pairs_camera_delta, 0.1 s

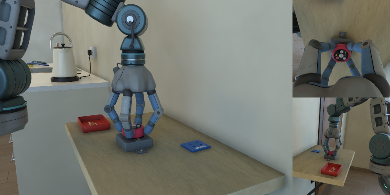R -32 76 618, 0 98 20, 97 5 -24, 52, tips 0 -36 157, 36 0 157, 0 35 157, -35 0 157. Base. Camera 250, 0 -98 -21

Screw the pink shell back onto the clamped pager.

position x=+0 y=-1 z=+1 rotation rx=+0.0 ry=+26.0 rz=+5.4 grip=-15 thumb thumb_x=+0 thumb_y=+20 thumb_z=-8 index index_x=-29 index_y=+0 index_z=-13 middle middle_x=+0 middle_y=-29 middle_z=-13 ring ring_x=+30 ring_y=+0 ring_z=-13 | base forward=+0 left=+0 turn_left=+0.0
